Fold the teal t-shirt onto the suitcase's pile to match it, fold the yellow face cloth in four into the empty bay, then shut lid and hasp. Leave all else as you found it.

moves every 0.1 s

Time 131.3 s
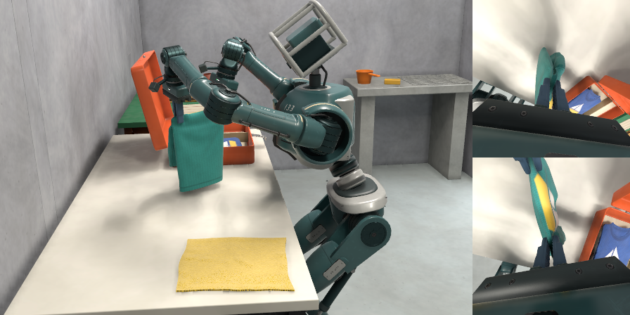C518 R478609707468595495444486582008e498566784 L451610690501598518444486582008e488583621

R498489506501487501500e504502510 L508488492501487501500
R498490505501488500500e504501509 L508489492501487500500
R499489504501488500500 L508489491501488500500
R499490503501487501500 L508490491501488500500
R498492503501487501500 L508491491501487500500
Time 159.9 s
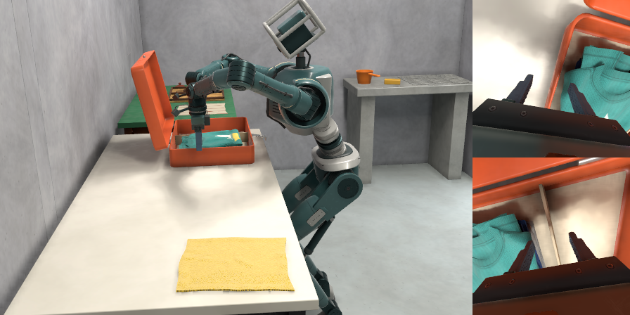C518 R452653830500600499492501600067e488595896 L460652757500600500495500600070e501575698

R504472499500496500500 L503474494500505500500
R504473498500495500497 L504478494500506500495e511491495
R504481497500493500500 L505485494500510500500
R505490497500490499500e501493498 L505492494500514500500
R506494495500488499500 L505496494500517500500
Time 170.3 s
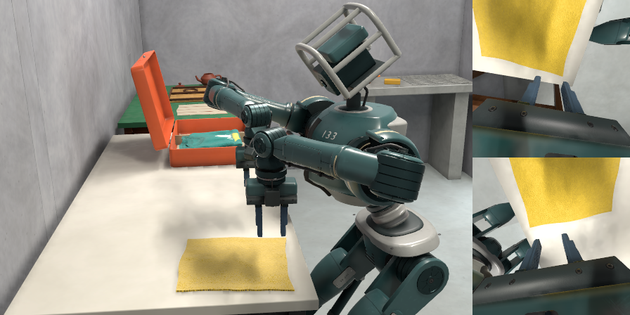C518 R512641596500600500400500500041e484584667 L517642538500600500600500502041e571588485

R515526494500502500497 L506525498500499500497
R516528493500502500500 L506526499
R516527493500502500500 L506526498
R515525493500502500500 L506524498
R513523494 L505521499
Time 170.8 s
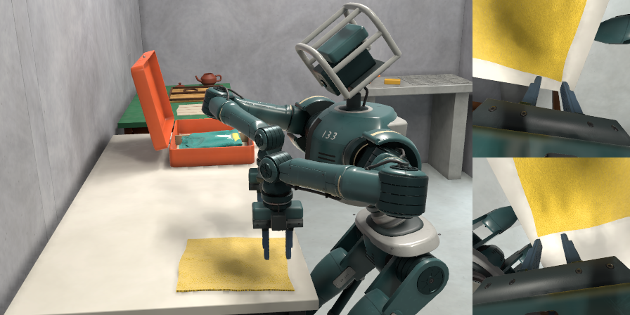C518 R520655593500600500400500504038e484589658 L520656537500600500600500503038e573594483

R510519496500501500500 L505517499
R507513497 L503513499e500501501
R504507498 L502507500e500497501
R501502499 Le500500500
hold
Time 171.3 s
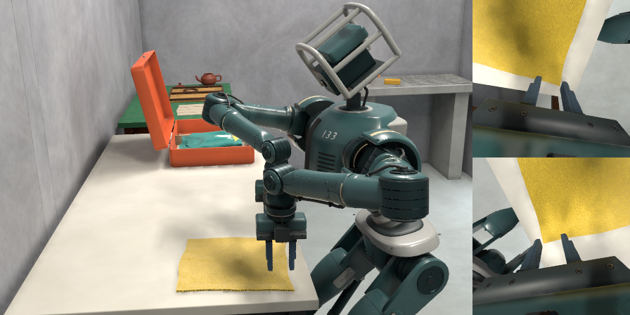C518 R524661591500600500400500505038e484592653 L522661537500600500600500503038e574596482

hold
R500506500500501500500 L499505500
R500511501 L499511500
R500513501 L499513499
R500513500499500500500 L499512499499499500500
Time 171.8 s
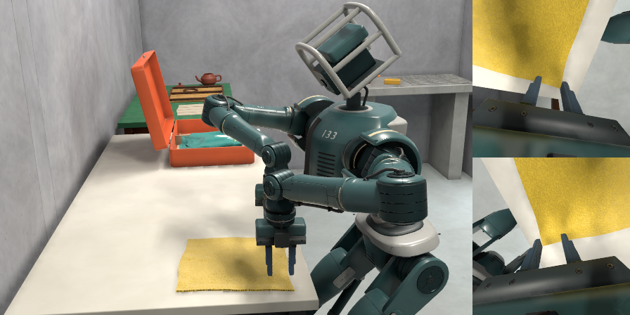C518 R524665591500600500400500506038e483594653 L522665536500600500600500503038e573597482

R500513500 L500513500
R499512501 L500512500
R500507501 L500507500
R500502500
hold
L500500500
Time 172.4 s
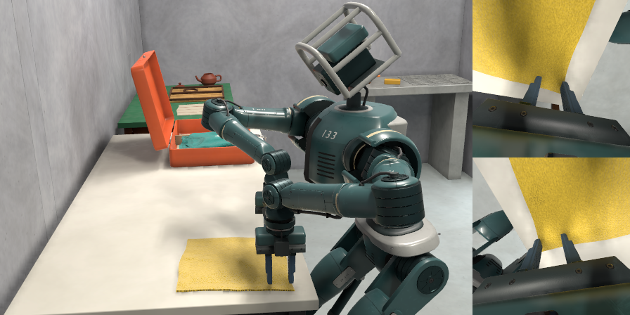C518 R524670591500600500400500506038e483597653 L522670536500600499600500504038e572598482

R500500500
R500501500 L500501500
R500502500 L500502500
R500503500 L500503500
R500503500 L500503500
R500502500 L500503500
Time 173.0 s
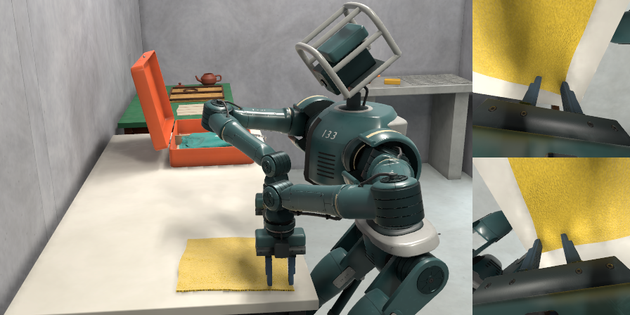C518 R524671592500600500400500506038e483597652 L522671536500600499600500504038e571599482

R500502500 L500502500
R500503500 L500502500
R500503500 L500503500
R500503500 L500503500
L500503500
hold
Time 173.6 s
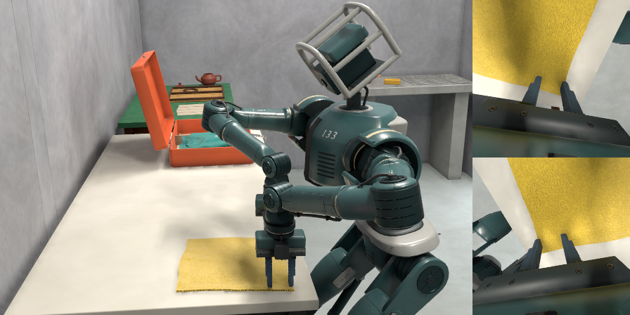C518 R524672592500600499400500506038e483598652 L522672536500600499600500504038e571599482

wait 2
R499502500500500499493 L500502500500500499493
R498502500 L499502500
R498503500500500500490 L498503500500500500492
R498502500 L498502499
R498502501501500500493 L498502499501500500494
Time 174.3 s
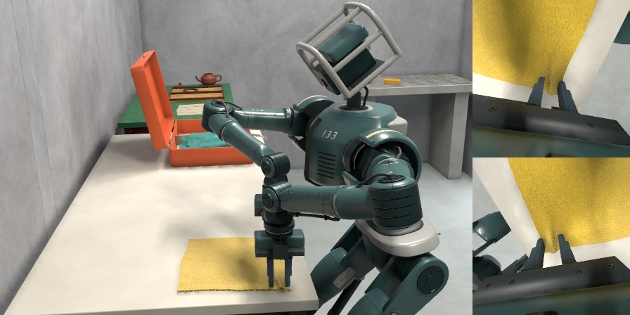C518 R523672591500600499400500506027e483598653 L521672536500600499600500503027e570599482

R497503501 L497503499
R497502501500500500495 L498502500500500499495
L497502499
R497503501500500500495 L497502499500500500494
L497503499
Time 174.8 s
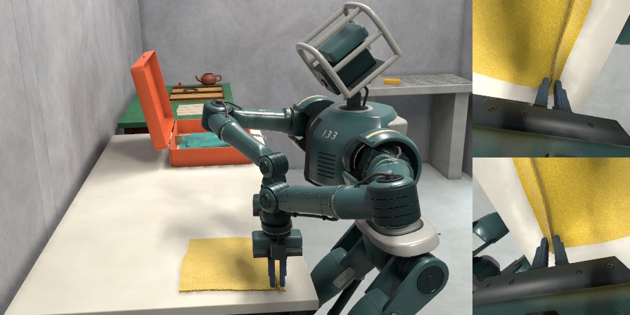C518 R522672592500600499400500506011e482598654 L520672536500600500600500504010e570599483

R497502501501500499496 L497503500500500500497
R496503501 L496502500
R496503501 L497502499
L497503499
R497503501 L497502499
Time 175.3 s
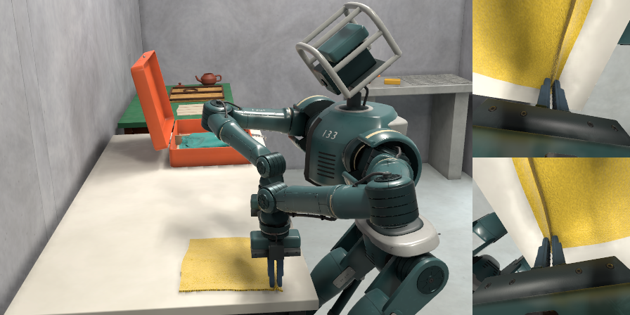C518 R521672592501600499400501506006e482598654 L519672536500600500600500504006e569598483

hold
L498503499
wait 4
L499502499
hold
hold
R497497501500500498500 L498497499500500498500
R496490501500500496500 L497491499500500495500
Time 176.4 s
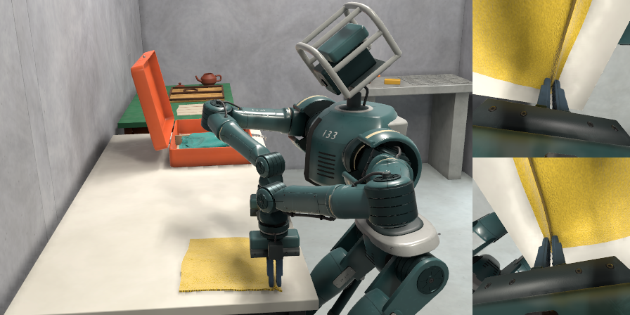C518 R520671592502600499400502506006e482598655 L518671536502600500600498504006e568598483

R495484501500500493500 L495484500500501493500
R493480501500499491500 L493480500500501492500
R490481500500499491500 L490480500500501491500
R487482500500499491500 L488481499500501491500
R486484501501499491500 L486483499500500491500
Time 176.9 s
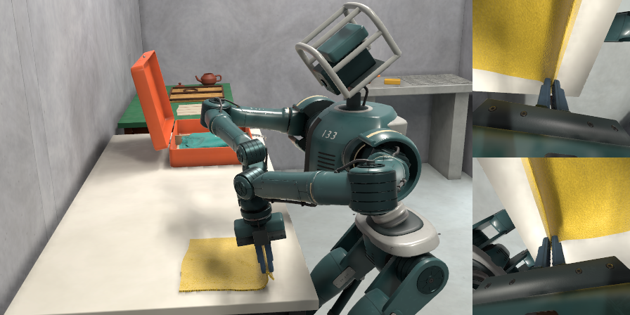C518 R515661592517599499402517504006e481598663 L514662536517599500599483502006e560593486

R484485501501499492500 L484485500500500491500
R482488501500500492500 L483487500500501492500
R481489501500500492500 L482488500500501493500
R480491501500499492500 L481491500500500493500
R479493501500499493500 L480493500500500492500
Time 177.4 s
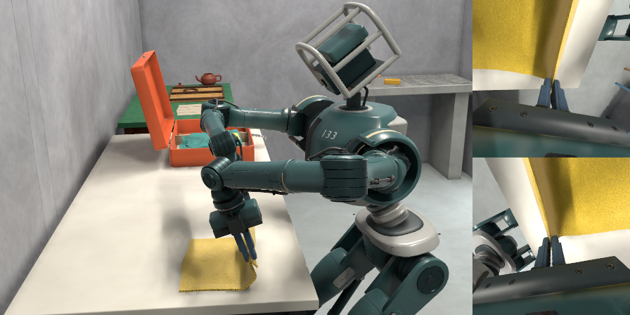C518 R505654592532595499405532503005e480601668 L504654537532595500595468501006e547590493

R478495501500500493500 L479495500500501492500e476496517
R478496501500499493500 L479496499500501493500
R479498501501499492500 L480497499500500493500
R479500501501499492500 L480500499500500493500
R478503501500499493500 L478502499499501493500
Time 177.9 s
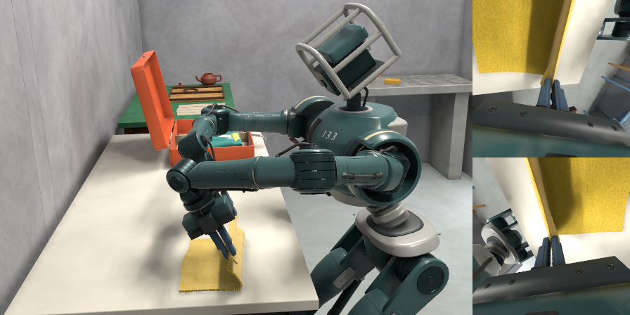C518 R493652592546589499411546502005e480605667 L492652537546589501589454501006e534590503

R479504501500499493500 L479504499499501492500
R479506501501500493500 L480505499500500492500
R480508501501500493500 L480507499500500493500
R481511501500499493500 L481510499499501494500
R482514501500499494500 L483513499499501494500
